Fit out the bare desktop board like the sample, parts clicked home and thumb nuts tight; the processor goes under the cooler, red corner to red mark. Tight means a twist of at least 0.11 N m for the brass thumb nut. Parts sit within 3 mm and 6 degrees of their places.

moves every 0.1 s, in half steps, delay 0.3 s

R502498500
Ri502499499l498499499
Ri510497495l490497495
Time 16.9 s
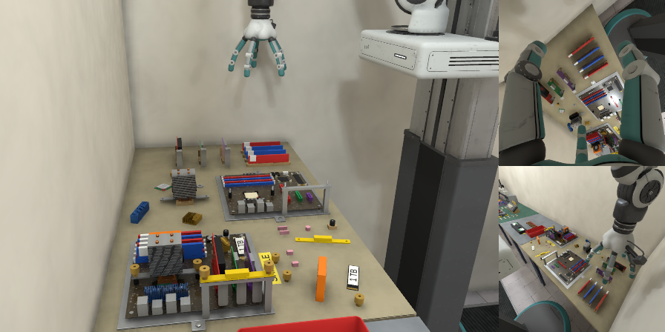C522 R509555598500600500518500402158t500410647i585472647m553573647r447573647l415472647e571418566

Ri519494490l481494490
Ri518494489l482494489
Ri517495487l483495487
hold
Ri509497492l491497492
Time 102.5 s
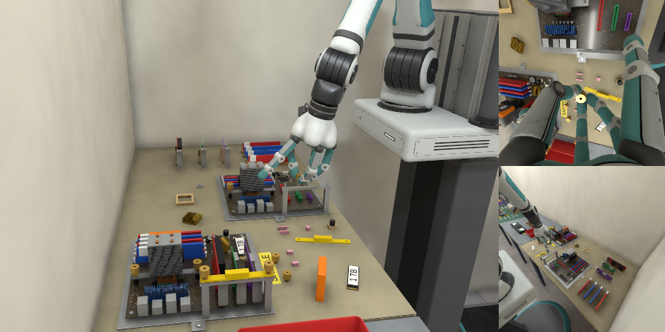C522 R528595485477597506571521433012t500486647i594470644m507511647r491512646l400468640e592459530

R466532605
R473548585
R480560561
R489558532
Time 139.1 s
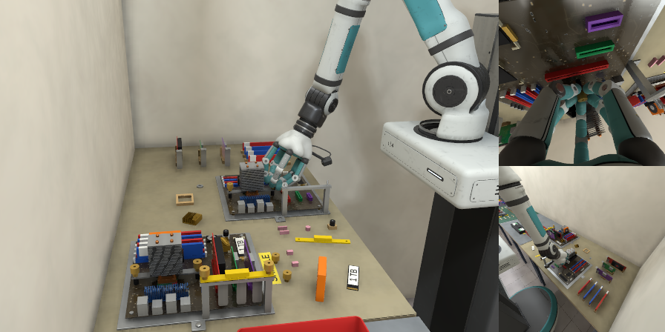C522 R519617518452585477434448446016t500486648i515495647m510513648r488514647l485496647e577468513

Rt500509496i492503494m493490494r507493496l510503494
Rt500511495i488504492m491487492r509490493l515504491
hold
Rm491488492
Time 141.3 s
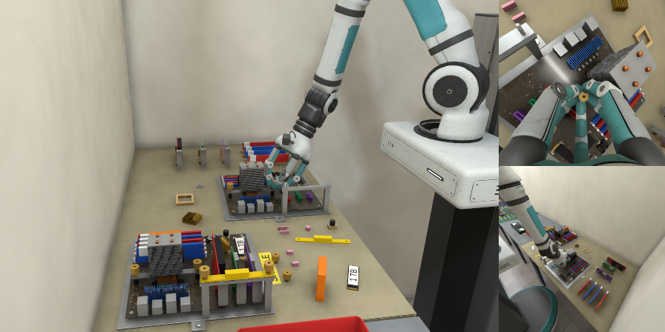C522 R519617518453585477499525597012t500486648i515494648m508512647r490509644l488495646e577468512

R502500500449590476500t501511494i488509492m493491495r504500499l509502495
R502500500449588476500t501512494i487509492m492490494r505499499l511503495
R502500500449588476500t501513493r505498498l512503493
R504500500449588476500i489509492r505497498
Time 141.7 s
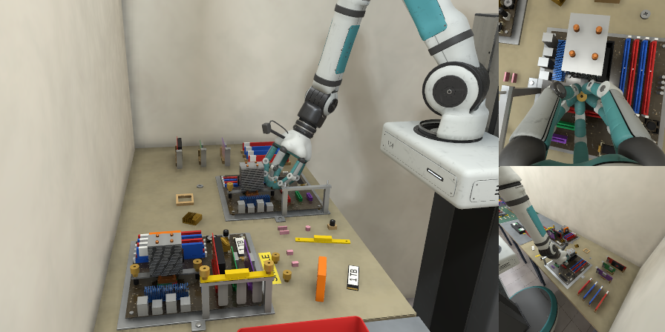C522 R518617518452585477562551559013t500485648i513494647m508511646r489510645l488494646e577468512

R504500498449588476500i490509493r505496497l515501492
R502500498449590478500i491509493
R504500498449590478500
R502500496449588476500i493508495r505494496l517500491
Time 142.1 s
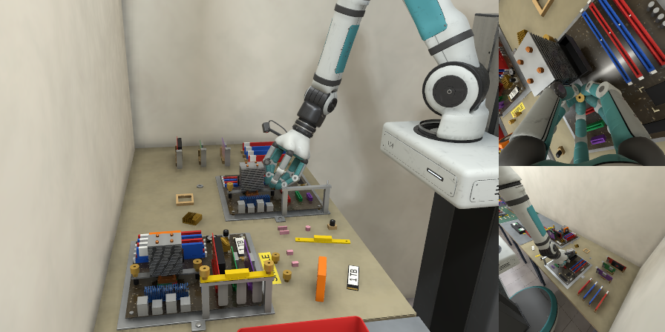C522 R518617518453585477588545486013t500486648i511494645m509511646r489511646l485495648e577468513

R502500496449588476500
R502500496449588478500i495508497r504492496l518501490
R500500496449588478500m492489493r504491495l518502490
R500500496449588476500t500509495r504489493
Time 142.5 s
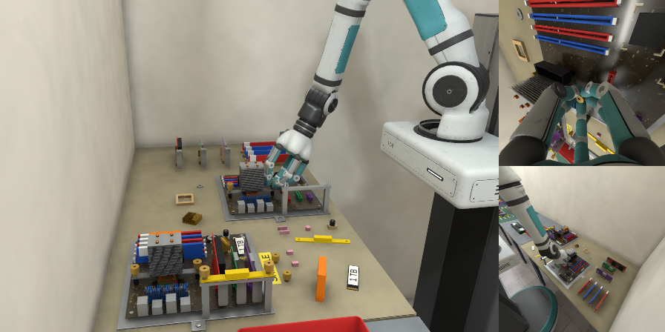C522 R519617519453585478560512421013t500488647i509495644m508512647r490513646l484495648e577468512

R500500496449588476500t500508496i496505498m491488492r504487493l517503490
R498500496461566483500
R498502496482528493500r505486492l516504490
hold
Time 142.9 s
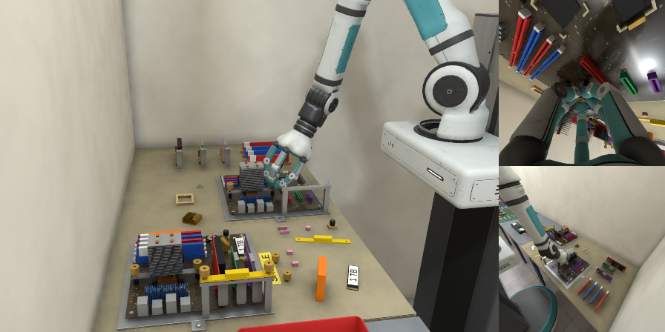C522 R519617519453585478496472404013t500490646i510498644m508512647r489515647l486495648e577468512

Ri494501497m490490492r506490494l515505491
R500500500500500500500
Ri494500497r507492495l514506491
hold
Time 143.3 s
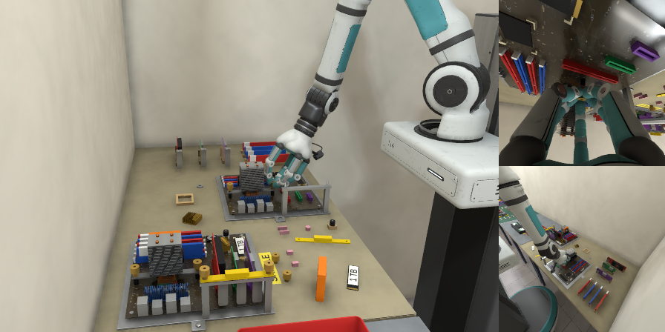C522 R519617519453585477474462411011t500489646i511499645m508511647r488511646l487495647e577468513

Ri494499497m489490491r507493495l515507490
hold
R500500500500500500500
hold
Rt499506497i494498498r507494496l515507490
hold
R500500500500500500500
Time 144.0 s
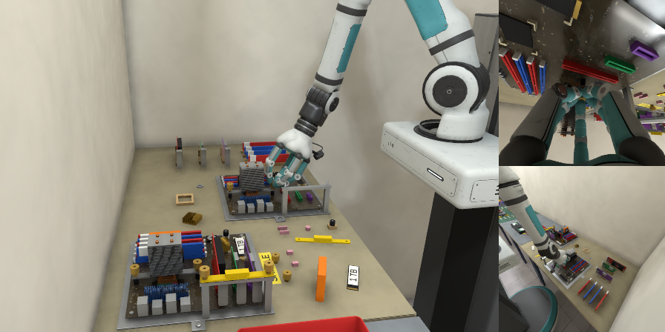C522 R519617519452585477473461412011t500490646i511498645m508512647r489511645l487496647e578468512

Rt499506497i494497497m489489491r508494495l515508489
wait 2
Rt499504498i496498499m492491494r505496498l512506493
R498502496t500501499i499499500m497497498r502499499l504502498
R496504494500498502500t500499500i501500500m500501500r499500500l499500500
Rr499501501
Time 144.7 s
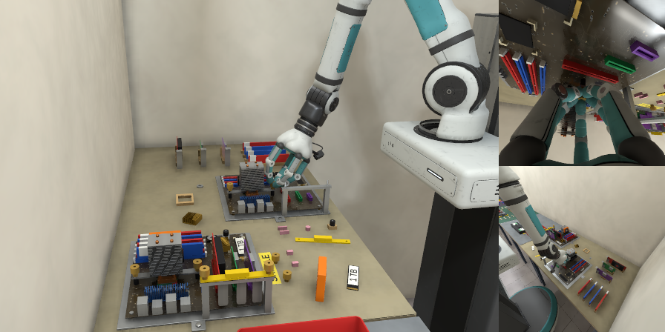C522 R519617519453585477473461412010t500490646i511498645m508512647r490511644l486496647e578468513

R496504496i501500500m500501500r499502501
Rt500499500m500501500l499500500
Rt500497500i503499500m502503500r498504501l497500500
Rt500491500i508497500m504506499r495510502l494498499
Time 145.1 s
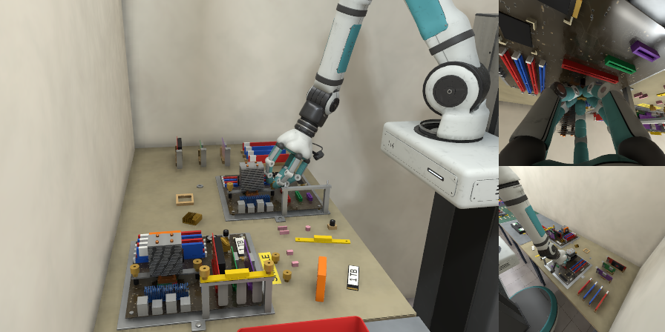C522 R519617519452585477474461412013t500488646i512498645m509513648r489510644l484495647e577468513

Rt500490500i510495501m503504499r493513503
Ri507496501r495511502l497499499
Rt500498500i502498501r495508502l499500500
Rr495508503
Rr494508504
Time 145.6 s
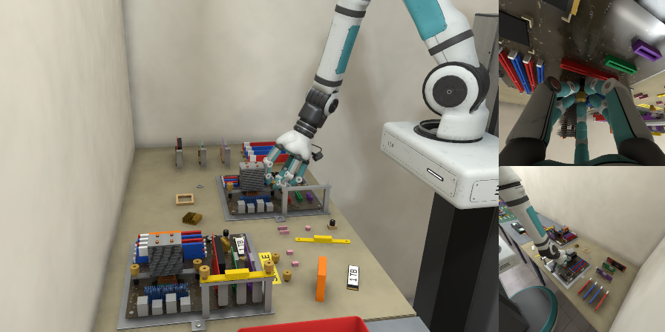C522 R519618518452585477474461411028t500478646i521494646m512518647r487518644l479493646e577469513

Rr493508504
R498498500504494502500r493508503
R500492500522460509500r493508503
R504486502543426520500
R506486502551410524500r495504502
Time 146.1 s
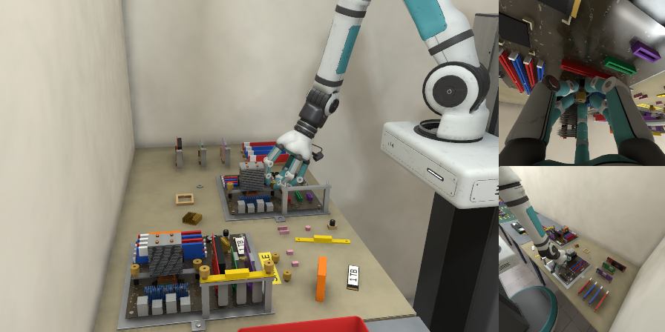C522 R519618518452585477476462411030t500478646i520493646m512518647r486521646l479494646e577469513

R506488502553408524500r502496499
R504494502551408526500r505493498
R504498502549410524500r505493498
R502498500549412524500r504495499
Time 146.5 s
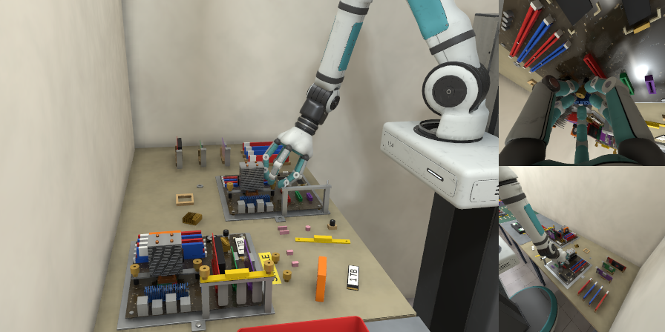C522 R520615519452585477540497408035t500478646i520493646m512518647r480527649l479494646e579467511

R500498500551412526500r503496500
R500500500551412524500
R502500500549412524500r502498500
R502498500549410524500
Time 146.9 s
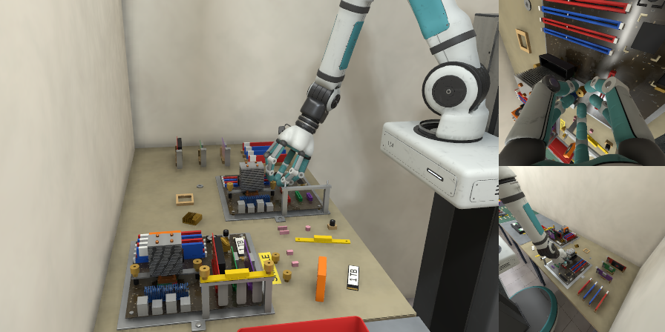C522 R520615519452585477584537460029t500478646i520493646m512518647r486519647l479494646e580467511

R502498500549412524500
R500500500549412524500
R502500500551412524500
R502498500551412526500
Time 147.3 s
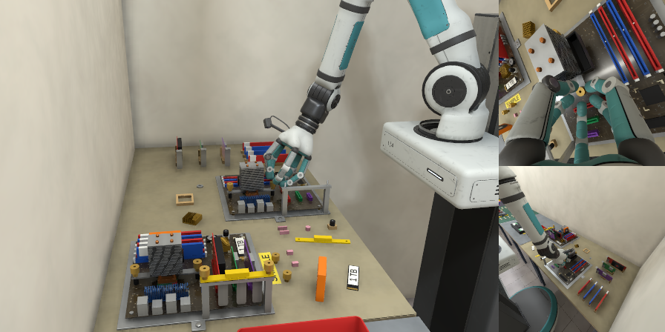C522 R520615519452585477577553536028t500478646i520493646m512518647r487518647l479494646e580467511

R502498500549410524500
R500500500549410524500
R500500500549412524500
R502498500549412524500
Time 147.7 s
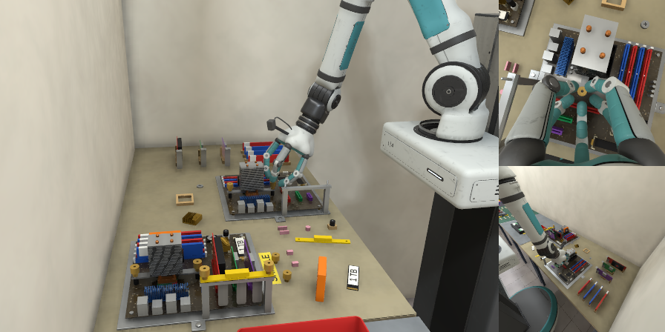C522 R520615519452585477523537590028t500478646i520493646m512518647r488517647l479494646e580467511

R502498500549412524500
R500500500551412524500
R500500500551412524500
R502498500549410524500
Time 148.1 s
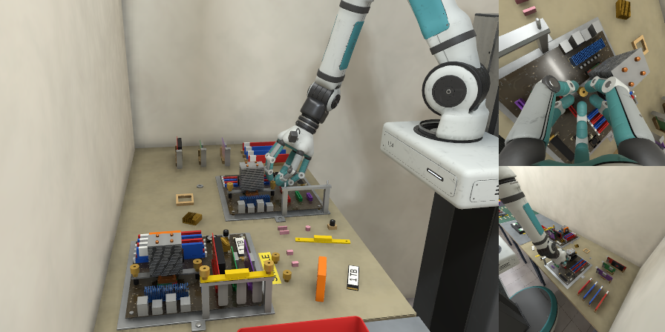C522 R520615519452585477455500589028t500478646i520493646m512518647r488517647l479494646e580467512

R502498500549410524500
R500502500549414524500
R498506498547416524500
R496508496547416522500
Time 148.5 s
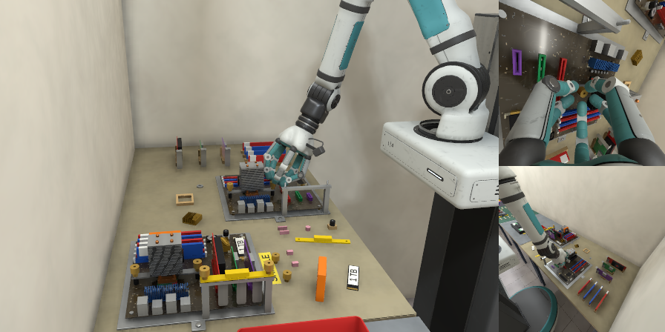C522 R520615519453585477414462534028t500478646i520493646m512518647r488517647l479494646e580467511

R494510496547418522500
R494510496539432521500t500502501i498501501m499497500r502497500l502500501
R496504498520464511500t500504500i496501500m497495500r503496500l504501500
Rt500504500i496501500r500502500l505501500
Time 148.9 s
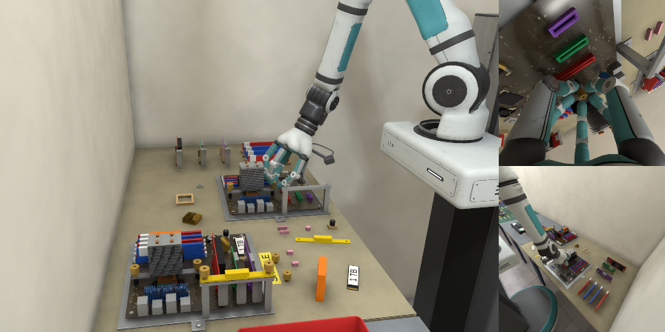C522 R519617518453585477424447463027t500478646i520493646m512518647r488516647l479494646e577468512

R500500500t500505500i495502500m497495500l506502500
R502500500500500500500t500504500i496502500m497495500r499503500l505502500
R500500500t500505500i495502500m498497500l506502500
Rt500505500i495502500m499499499l501500499
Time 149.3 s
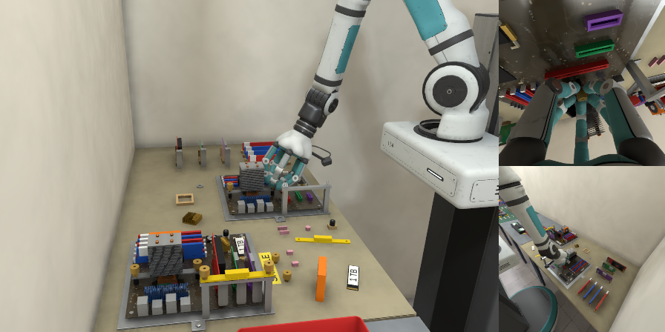C522 R519617518452585477434448447018t500482646i516495647m510513647r489513646l484495647e577468513

Rt500501500i498500499m497496498r501501501l504501498
Rt500504497i494502496m494492495r504497498l509503495
Rt500507495i490503493m491488492r507492495l513504493
Rt500508495i488504492m490487491r507491494l514505492
Rr507492494
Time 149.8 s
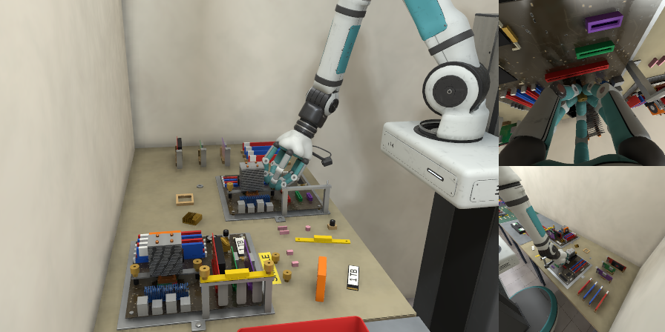C522 R519617518452585477434448446016t500485647i514496647m509512648r489514646l485495647e577469513

hold
Ri489503494
R500498500492514496500m490489492
R500498500473548485500
R500500500457576478500
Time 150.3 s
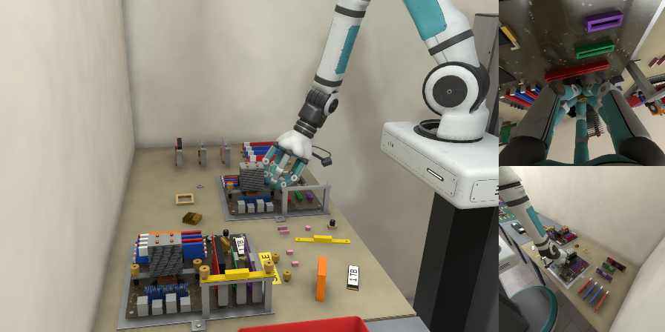C522 R519617518452585477434448447014t500486646i513496646m509511647r489513645l486496647e577469513

R502500500451586478500
R502498500449588478500i488505493m487490492r504492496l513502494
R502498498449588476500m486490491r503492496l513500494
R500498498449588476500
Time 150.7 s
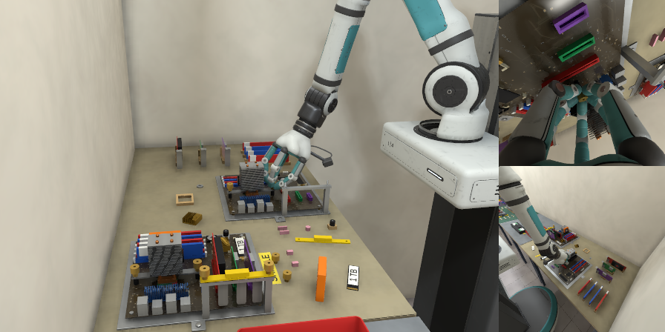C522 R519618518453585477414450491014t500486646i513495647m511511648r491513645l487498646e576469513

R500500500449590476500i488507492r501493497l513498494
R500500500449590476500
R500500500449588476500i488509491m485489490r500495498l513497494
R500500500449588478500
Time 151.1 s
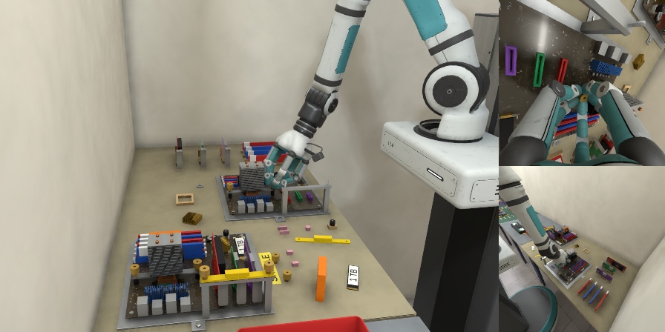C522 R519617518452585477426476563012t500487646i513494647m511511648r493511644l487498646e577468512

R500500500449590478500t501505497i490509493m488492492r499500501l510496496
R500500500449590476500t501506497i488510492m489490492l510498496
R500500500449588476500t501508496i486509491m490489492r501502502l511501495
R502500500449588478500t501509495i484509489m491488492r503502501l511503494
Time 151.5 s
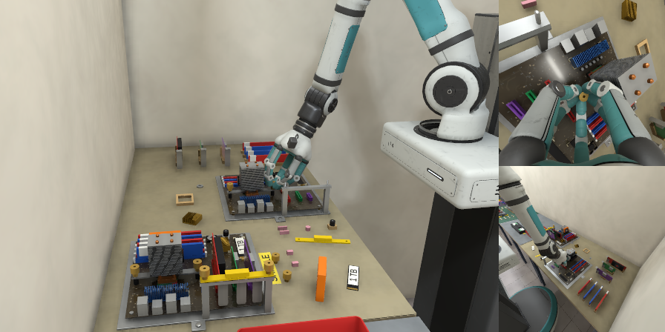C522 R519617518453585477483516597011t500486646i515494648m508512647r491508642l488495646e577468512

R502500500449590478500m492488493
R502500500449590476500t501510494i486508491m493488493r504501500
R502502498449588476500
R502502498449588476500
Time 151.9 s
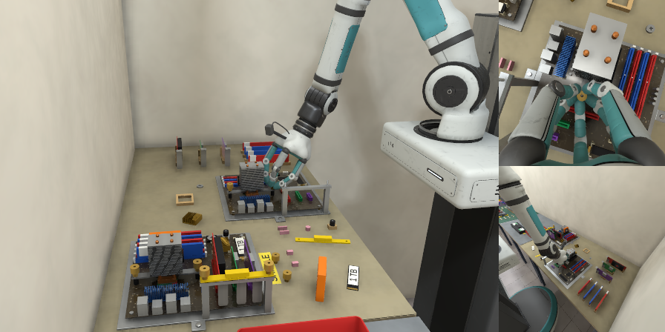C522 R519617518452585477550547572012t500484647i514495647m507511646r489509643l488493647e577468512

R502502498449588476500
R500504498449588476500m492490494r503497498l514502492
R500504498449588476500
R500504496449590476500i490509493m493490494l516502491
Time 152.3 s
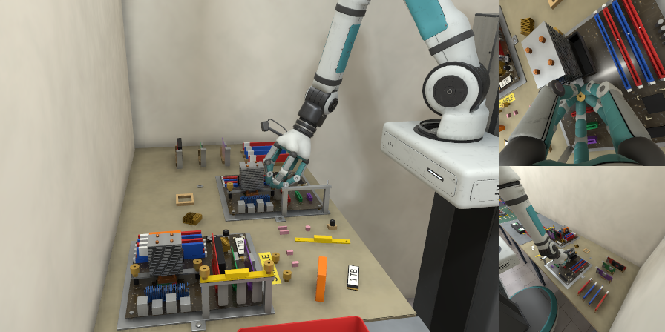C522 R519617518452585477587549504012t500485646i512494646m508510646r490511645l486495648e577468512

R500504496449590476500
R500504496449588476500i492508495r502495497l517503491
R500504496449588476500
R498504496449588476500i493508496r502492496
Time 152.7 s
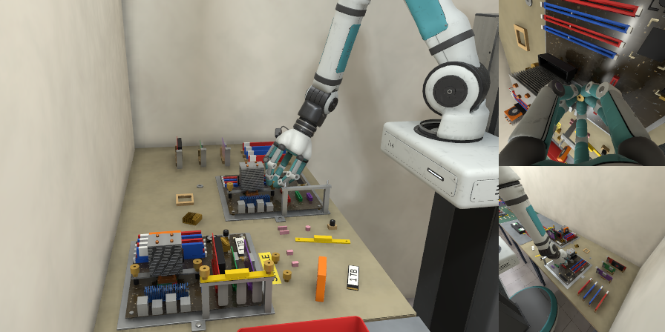C522 R519617518453585478570521432012t500486646i510495645m507511646r491512645l485494648e577468512

R498504496449588476500
R498504496451588476500t500505498i494506496m493488493
R496504496465562483500m492488492r504494496l516504490
R496504496484526493500
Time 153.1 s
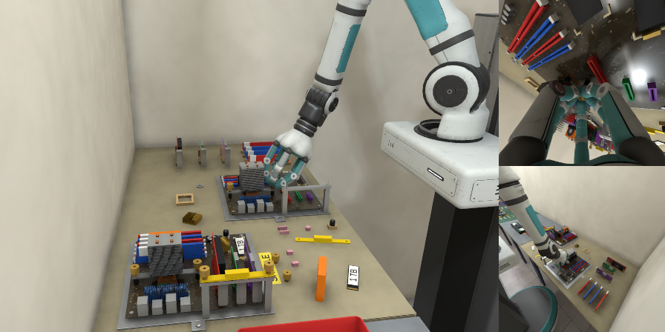C522 R519617519452585477512480403011t500489644i510497644m508511647r489512645l485495648e577468512

Rt500503499i492504495m490489492r503496498
hold
R500500500500500500500
Rt500502499i492503495m489490492r503497498l516504491
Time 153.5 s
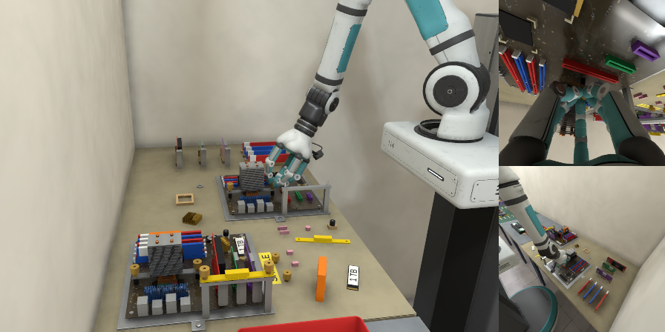C522 R519617518452585477474461412009t500490644i511498645m509510647r490509644l486495647e577468512

hold
hold
R498500498i492501495m488490491r504497497l516505490
R500500500500500500500
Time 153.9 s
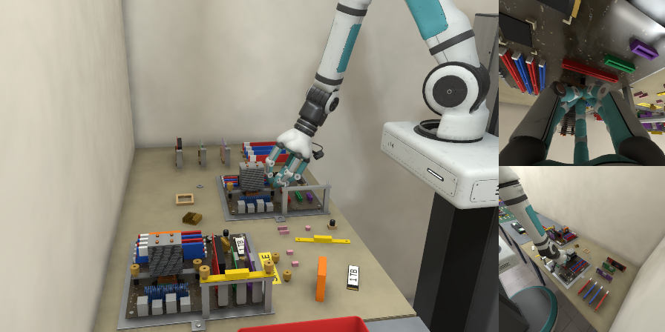C522 R519617519453585477473461412009t500490644i510499644m509510647r490510644l486496647e578468512

hold
Rt500501500i493500496m487491492
Ri494500496m486491492
Rr505498498
Rm486491491l517505490
Ri494499497
Ri495499497m485491491
Ri496499498m490493494r504498498l512504493
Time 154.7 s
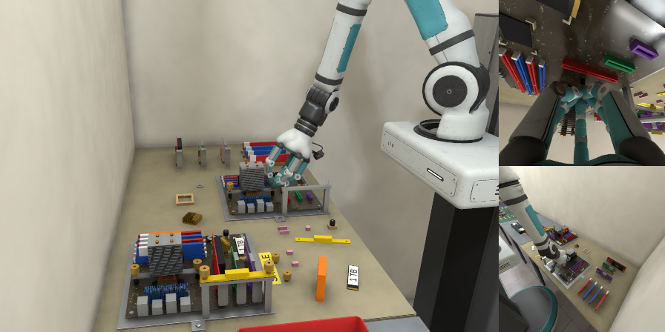C522 R519617519453585477473461412009t500490644i510498644m508511648r490510644l486496647e578468512

R498502498t500501500i500500499m496498498r501499499l504501498
R496506496500498502500t500499500i501500500m499500500r500501500l499500500
Ri502500500m499501500r499501500
R496504496t500498500
Rm500501499r499502500l499500499
Rt500496500i503499500m501503499r497505501l497499499
Rt500492501i505497501m504506498r495509502l493498499
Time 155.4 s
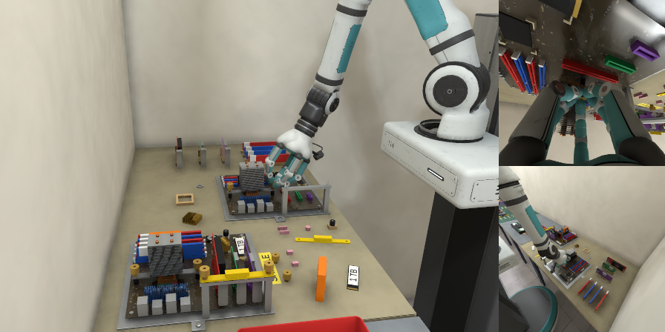C522 R519617518452585477474461412011t500489644i512498644m509512648r490510643l484495648e577468513

Rt500490503i506496502m505507499r494512504l495498500
Rt500492503i505497502m503504500r497507503l497499500
Rt500498501m501501500r497506503
Rt500501500i502499501r496506503l501500500
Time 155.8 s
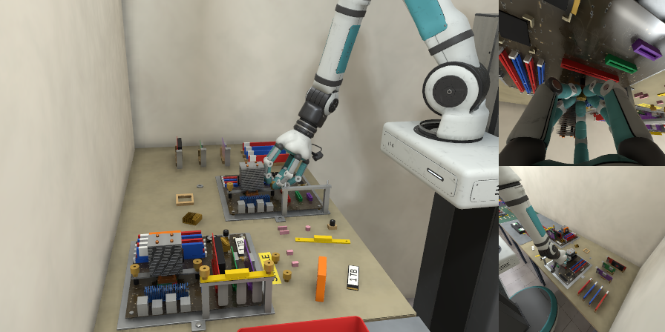C522 R519617518452585477474461412024t500481645i517496645m512516646r488516644l479494646e577469513

Rt500501500r496506503
hold
R500498500506490502500r495506503
R502492502524456511500
R506486502543424520500r495505502
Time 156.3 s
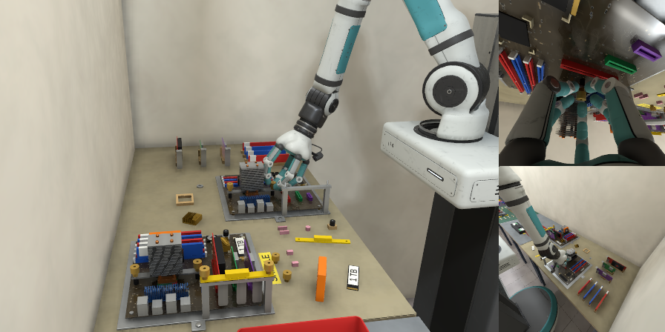C522 R519617518452585477474461412028t500478646i520494646m513518647r487519646l479493647e577469513

R508486502551410524500r499500500
R506490502553408526500r502496499
R504494502551408526500r504495498
R502498502551410524500r504495498
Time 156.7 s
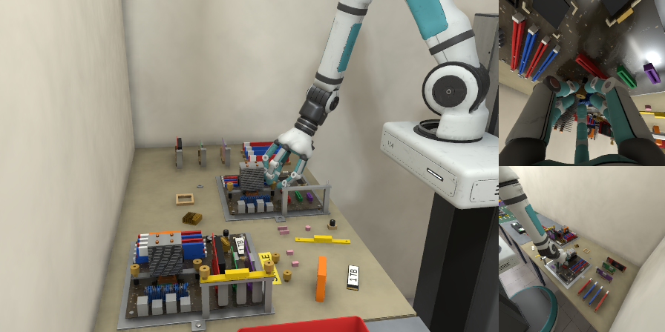C522 R520615518453585477524487404033t500478646i520494646m513518647r483524648l480494647e579467512

R502500500551412524500r503497499
R502500498549412524500
R502498500549412524500
R500498502549412524500
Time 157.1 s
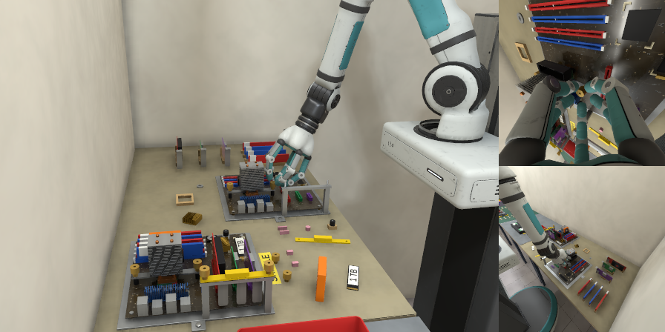C522 R520615519452585477578529445028t500478646i520494646m513518647r487518646l480494647e580467511

R500498500549412524500
R502500500549410526500
R502500500549410526500
R502500500551412524500
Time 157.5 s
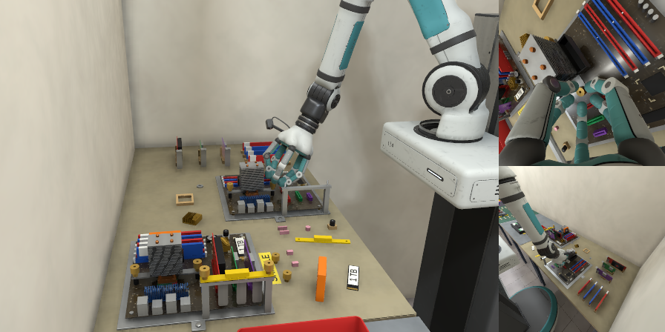C522 R520615519453585477584552519028t500478646i520494646m513518647r488518646l480494647e580467511

R500498500551412524500
R500498500549412524500
R502498500549412524500
R502500500549412524500
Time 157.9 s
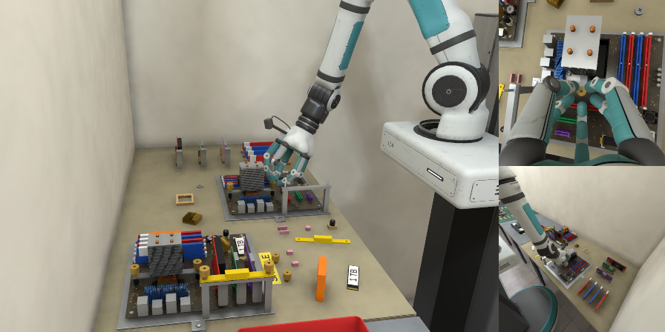C522 R520615519452585477538543582028t500478646i520494646m513518647r488518646l480494647e580467511

R500500500549412524500
R500498500551410524500
R502498500551410524500
R502500500549412524500
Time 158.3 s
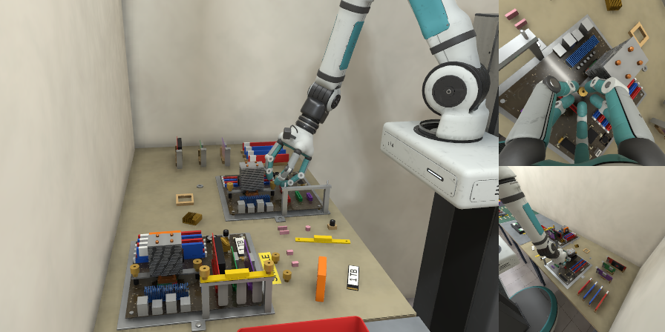C522 R520615519452585477470509595028t500478646i520494646m513518647r488518646l480494647e580467512

R502500500549412524500
R500500500549412524500
R498502498549414524500
R498504498549414524500
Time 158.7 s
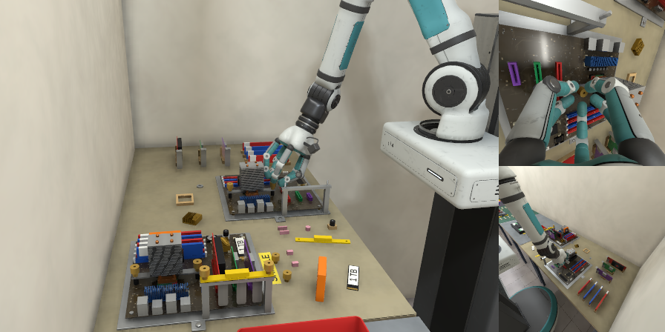C522 R520615519452585477419469550028t500478646i520494646m513518647r488518646l480494647e580467511

R496508498547416522500
R494512496545418522500
R494510496537434519500t500503500i498500500m498498500r501498500l503501500
R496504498518468509500t500505500i496501500m497496500r502498501l505501500
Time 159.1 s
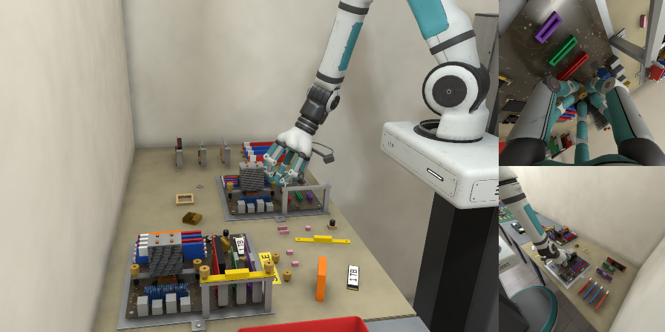C522 R519616518453585477418448478028t500478646i520494646m513518647r488518646l480494647e578468512

R498500498506492502500i496501500m497496500r499503501l505501500
R500500498t500505500i496501500m497496500l505502500
R500500500500500500500t500505500i496501500m497496500l505502500
R500500500t500505500i496501500m497496500l505502500
